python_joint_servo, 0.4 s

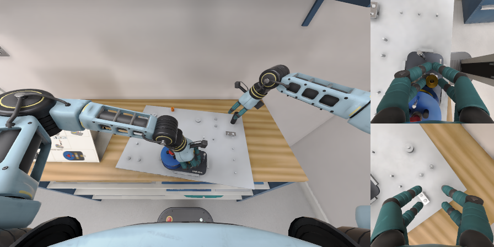R joints 95 57 -100 94 -85 67 -99, 551 -250 144, 20 21 -96, 70 -71 0, 37, tips 19 -27 131, 19 27 131, -19 27 131, -19 -27 131. L joints 91 30 -107 123 -99 51 -91, 327 -38 90, -3 -42 -91, -100 7 0, 0, tips 19 6 130, 19 -7 131, -19 -20 130, -19 19 131. Torso joints 748. Base. Head 0 52. Camera 129 -1 582, 62 0 -78, 0 -100 0
right.servo_j([1.654, 0.995, -1.740, 1.632, -1.482, 1.174, -1.733])
right.gripper.move(0.037)
right.move_thumb(0.019, -0.027, 0.131)
right.move_index(0.019, 0.027, 0.131)
right.move_middle(-0.019, 0.027, 0.131)
right.move_ring(-0.019, -0.027, 0.131)
left.servo_j([1.581, 0.528, -1.868, 2.140, -1.721, 0.885, -1.588])
left.gripper.move(0.000)
left.move_thumb(0.019, 0.006, 0.130)
left.move_index(0.019, -0.007, 0.131)
left.move_middle(-0.019, -0.020, 0.130)
left.move_ring(-0.019, 0.019, 0.131)
torso.move(0.748)
base.move(0.000, 0.000, 0.000)
head.move(0.001, 0.899)

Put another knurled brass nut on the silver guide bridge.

right.servo_j([1.654, 0.996, -1.740, 1.635, -1.482, 1.175, -1.732])
right.move_middle(-0.019, 0.028, 0.132)
left.servo_j([1.505, 0.388, -1.765, 1.832, -1.259, 1.194, -2.799])
left.move_thumb(0.019, 0.004, 0.130)
left.move_index(0.019, -0.004, 0.129)
left.move_middle(-0.019, -0.017, 0.130)
left.move_ring(-0.019, 0.015, 0.130)
